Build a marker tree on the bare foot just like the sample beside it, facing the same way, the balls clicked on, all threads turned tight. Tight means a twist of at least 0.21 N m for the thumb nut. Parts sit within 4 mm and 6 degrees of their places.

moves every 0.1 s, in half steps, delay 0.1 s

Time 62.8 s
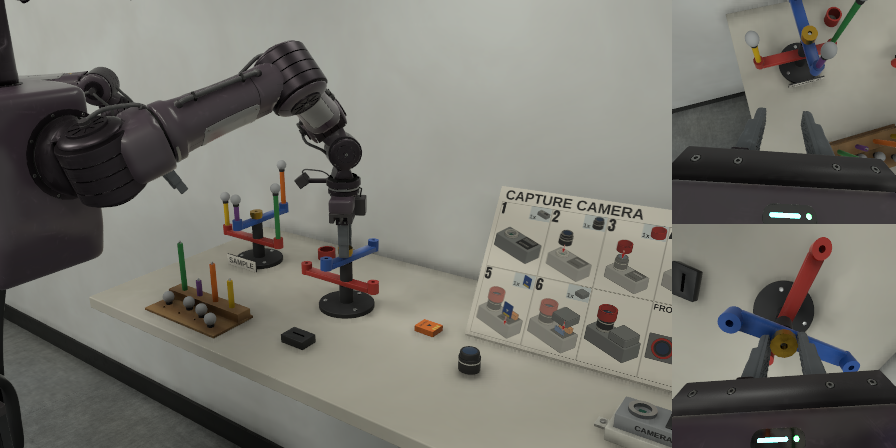C519 R502628572500600500513500599032e482529503 L406606626545585529554500416042e301542599

hold
hold
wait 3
R500500496500548500500
R500500496500594500500
R500500496500608500500
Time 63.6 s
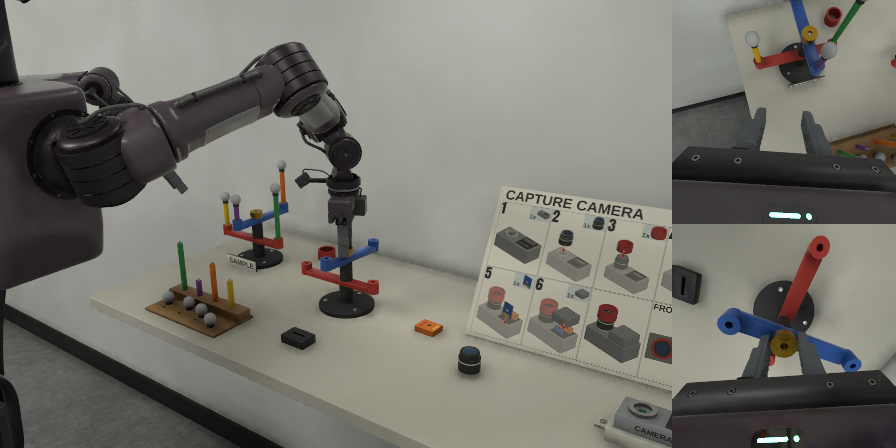C519 R502628572500600500536500593031e483532502 L406606626545585529554500416042e301542599

R500500496500608500500
R500500496500608500500
R500500496500608500500
R500500496500610500500
R500500496500610500500e495510512
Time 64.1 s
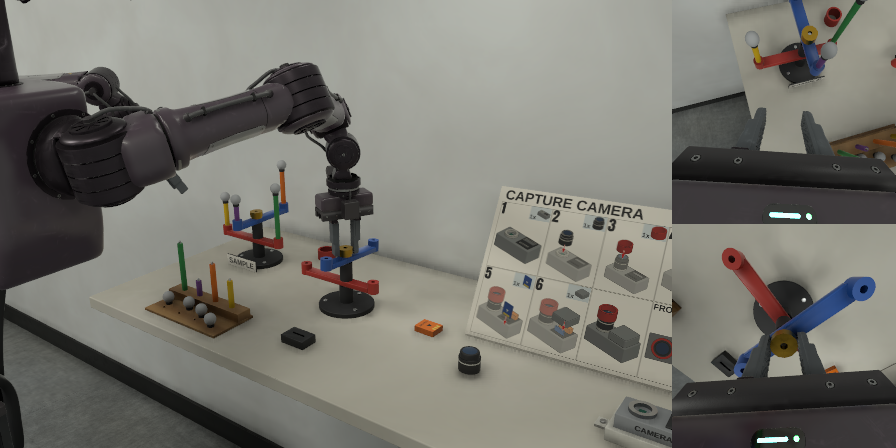C519 R502628572500600500599500516031e486539501 L406606626545585529554500416042e301542599

R499500494500608500500e494500510
R499500494500608500500e496506509
R499500494498610501500e494504510
R499500494500608500500e493504513
R499500494500608500500e494502510
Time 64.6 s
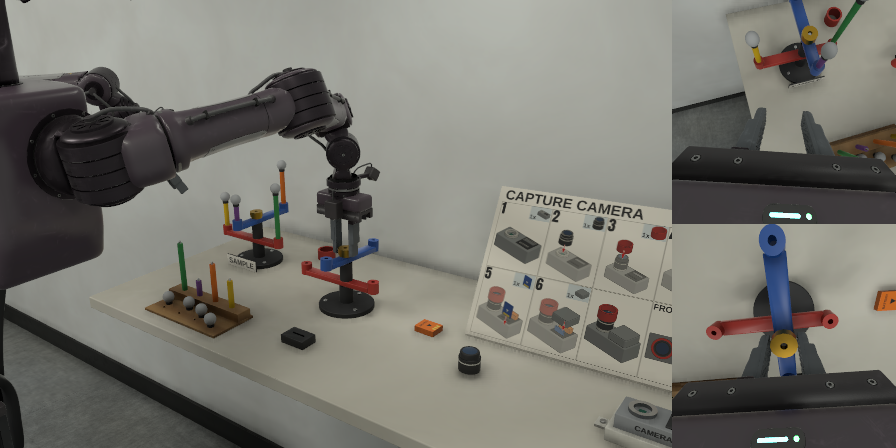C519 R502628572500600500571500429031e485538501 L406606626545585529554500416042e301542599

R499500494500608500500e494502510
R499500494500610500500
R500500496500610500500e496508509
R500500496500608500500e494502510
R498500496500608500500e494502510
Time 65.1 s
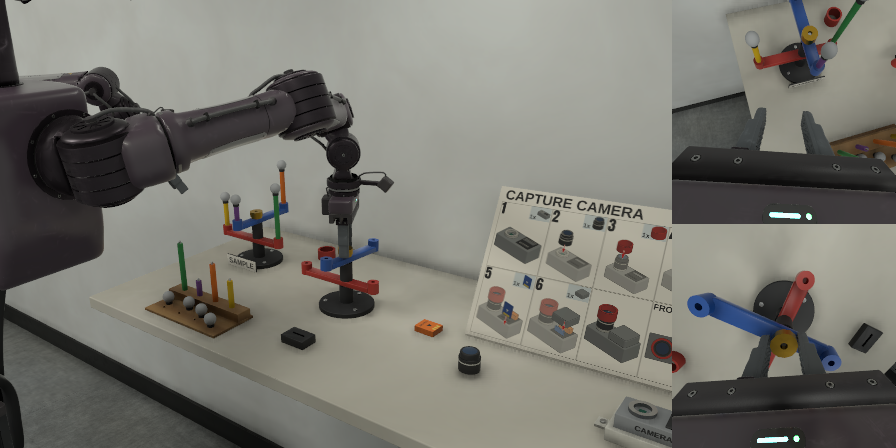C519 R502628572500600500474500403031e486539501 L406606626545585529554500416042e301542599

R498500496500610500500e494502510
R500500496500608500500e497506506
R500500496500608500500e497506506
R500500496500610500500e497504506
R500500496500610500500e497504506
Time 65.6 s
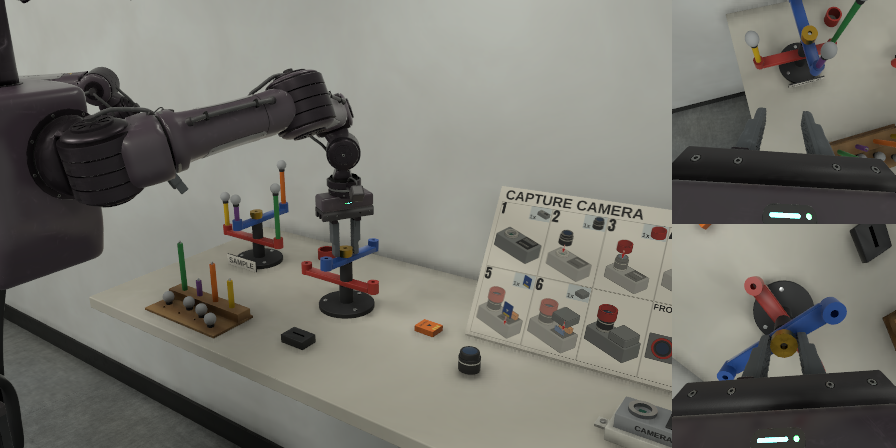C519 R502628572500600500404500473031e486539501 L406606626545585529554500416042e301542599

R500500496500608500500e495500507
R500500496500608500500
R500500496500610500511e497506506
R500500496500610500500
R500500496500594500500e498512505
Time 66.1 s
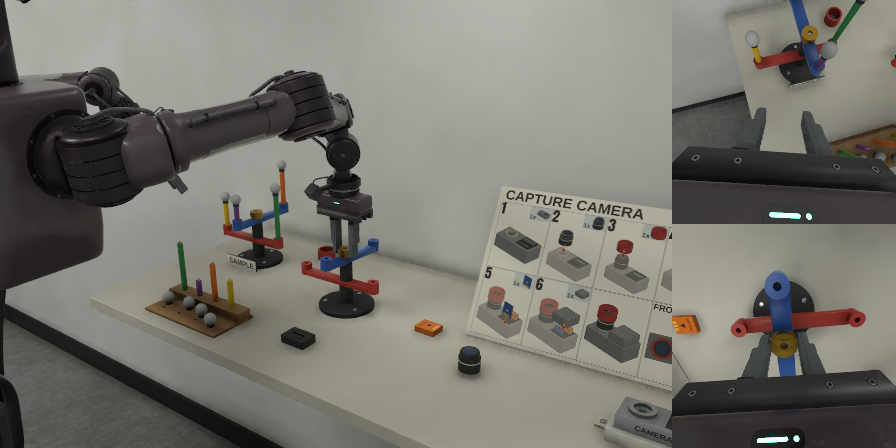C519 R502628572500600500436500577031e486540501 L406606626545585529554500416042e301542599

R500500496500516500500
R499498498500434500500
R497498499501398502500e490482510
R496498497503390501500
R498498496502390499500
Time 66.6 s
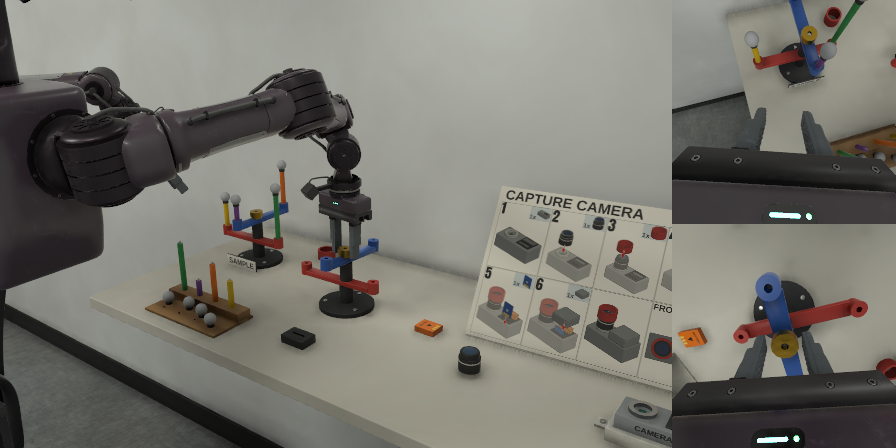C519 R502629571499600500418499557042e485537501 L406606626545585529554500416042e301542599

R500498496500392500500
R501498497500392500500
R501500497500392500500
R498498496500392500500e492500511
R498498496502392499500e498508505
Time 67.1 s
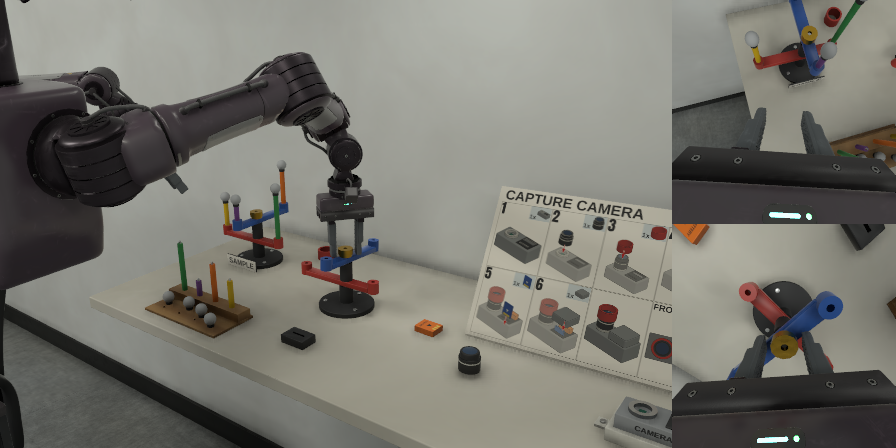C519 R502629571499600500410499457042e483533503 L406606626545585529554500416042e301542599

R500500496502390499500e498508505
R500500496500390500500e496506509
R500498496500392500500e494502510
R499498498500392500500e494504510
R499498498500392500500
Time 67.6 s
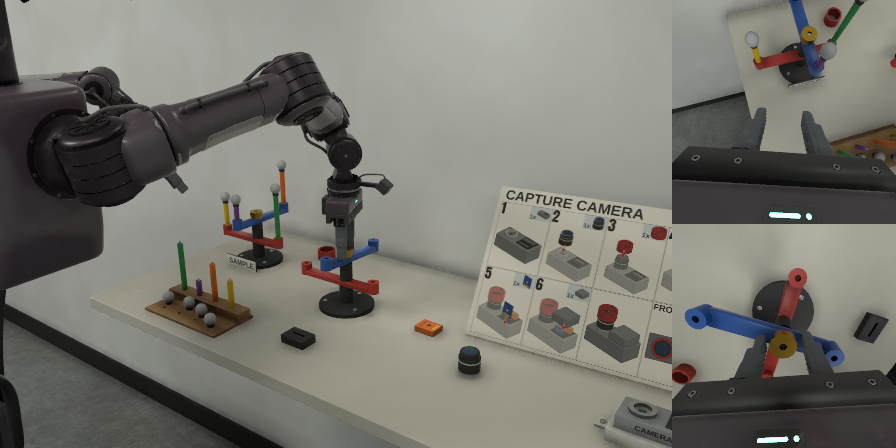C519 R502629571500600499491499400042e483533503 L406606625545585529554500416042e301542599

R498500496500392500500e495502507
R498498496502390499500e500510504
R500498496500390500500e499508503
R501500497500392500500e497506506
R501500497500392500500e497506506
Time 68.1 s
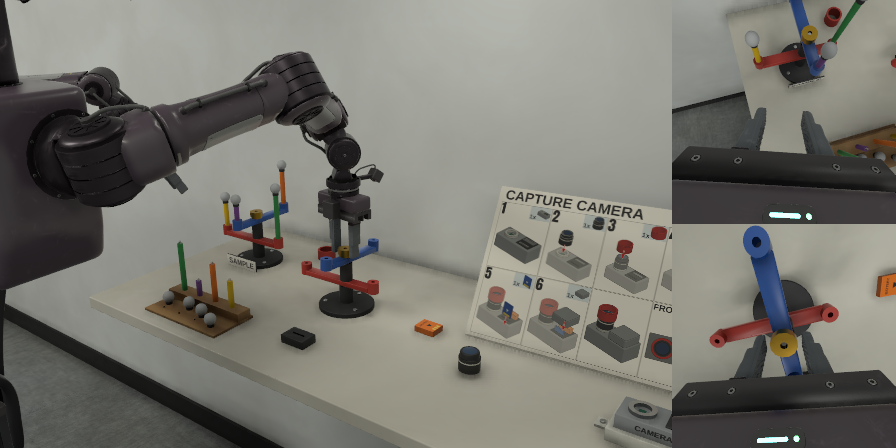C519 R502628571500600499582499443042e483533503 L406606625545585529554500416042e301542599

R498498496501392502500e498506505
R498498496500392500500
R500500496500392500500e495500507
R499498498500392500500e498510505
R501498497500392500500e498510505
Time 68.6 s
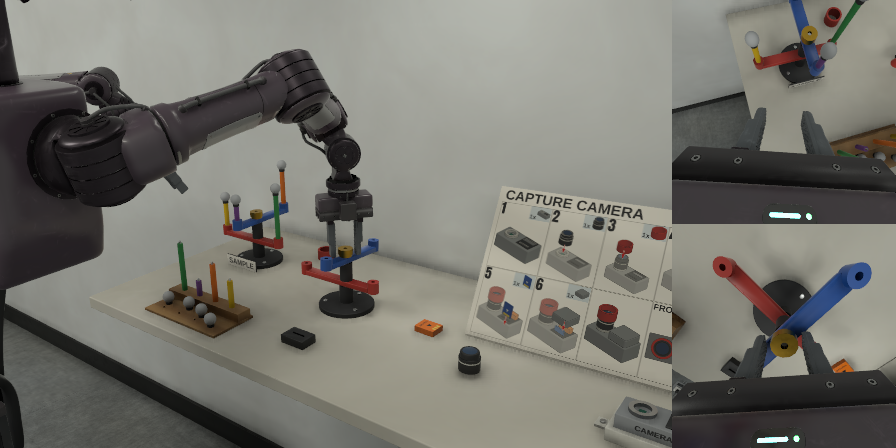C519 R502629571500600500591500541042e483533502 L406606626545585529554500416042e301542599

R501498497500390500460
R500498496500390500460
R498498496501398502460
R498500496501438502500
R499498498500480500500
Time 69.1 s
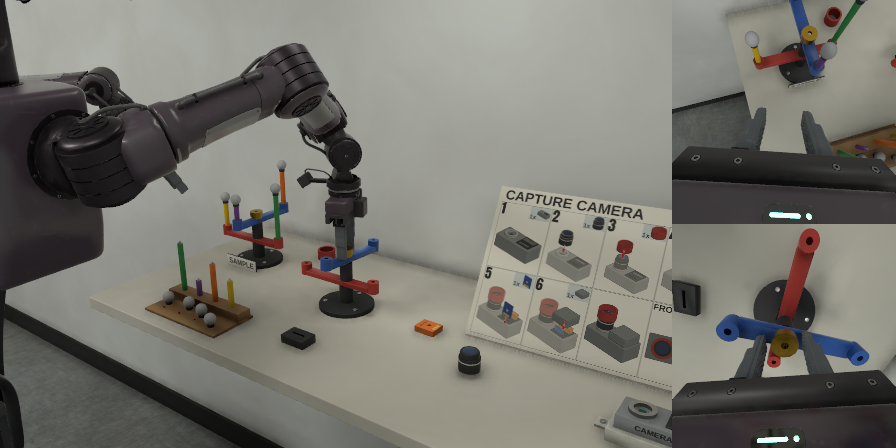C519 R502629571500600500516500599037e482529503 L406606625545585529554500416042e301543599

R500498496500498500469
hold
hold
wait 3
R500500496500546500500
R500500496500592500500
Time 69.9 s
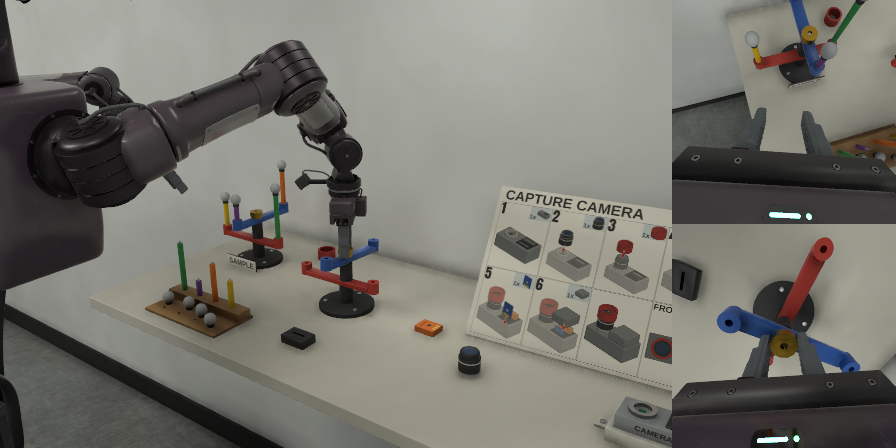C519 R502629572500600501517499598031e482530503 L406606626545585529554500416042e301543599

R500500496500608500500
R500500496500608500500
R500500496500610500500
R500500496500610500500
R500500496500608500500
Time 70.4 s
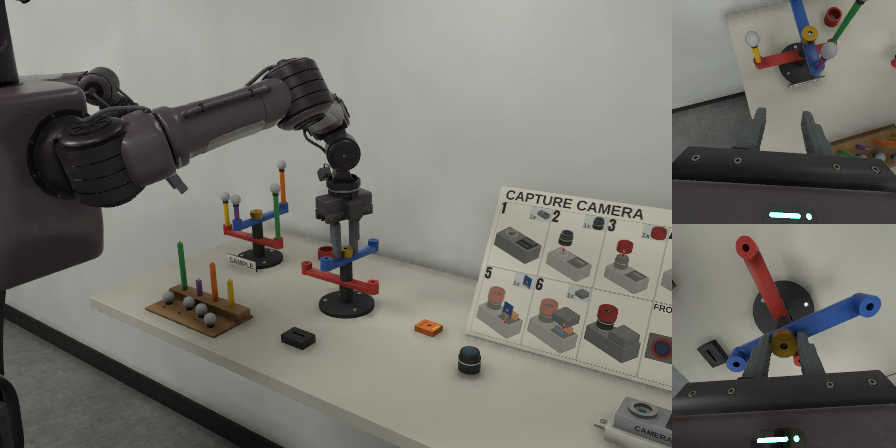C519 R502629572501600500594499535031e485537501 L406606626545585529554500416042e301543599

R500500496500608500500e497516511
R500500496500608500500e494504510
R500500496500608500500
R500500496500610500500e494504510
R500500496500610500500
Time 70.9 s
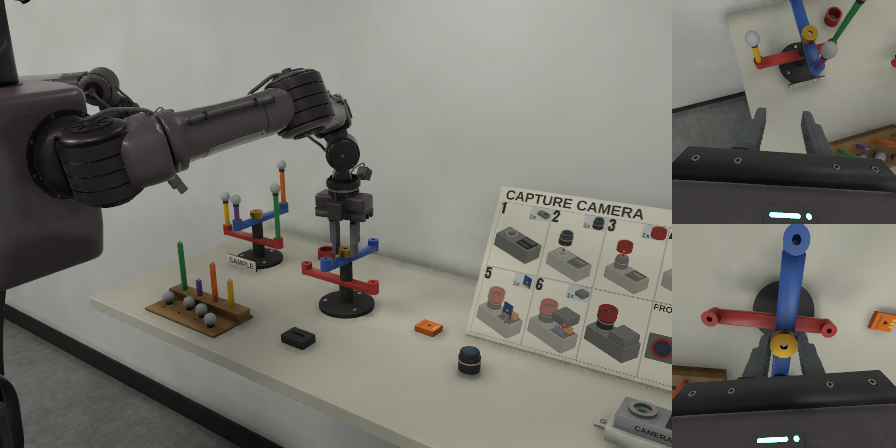C519 R502629572500600500578499437031e485539501 L406606626545585529554500416042e301543599

R500500496500608500500e494502510
R500500496500608500500e493494508
R500500496500608500500
R500500496500608500500e497506506
R500500496500608500500e495498507
